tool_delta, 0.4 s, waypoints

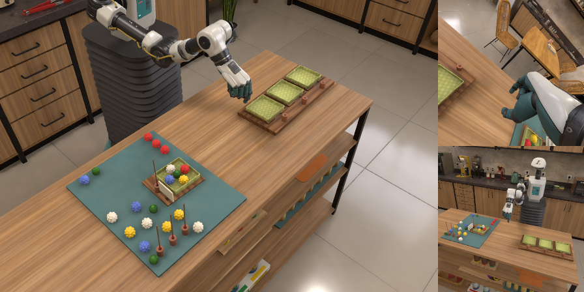R 65 881 1118, 0 100 0, 80 0 -60, 23, tips 15 20 125, 15 74 125, 6 43 74, -10 40 66, -21 39 59. Base. Camera 1095, 0 71 71, 100 0 0

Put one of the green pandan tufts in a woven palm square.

R498500500500500500499t500500500i501500500m500500500r500500500l500500500 B529384437
